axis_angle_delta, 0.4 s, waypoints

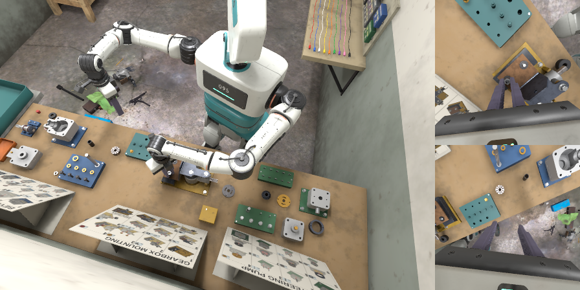R 399 -400 213, 0 0 -100, -22 -98 0, 60. L 466 -57 77, 0 1 -100, -96 26 0, 16. Base. Camera 674 333 1090, -39 -26 -88, -58 81 2

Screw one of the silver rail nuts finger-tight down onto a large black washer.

right position: 0.0 0.0 0.0
left position: 0.0 -0.2 -0.2; rotation: 0.00 0.00 -1.00 55.2; gripper: 0.0
base: 0.0 0.0 0.0
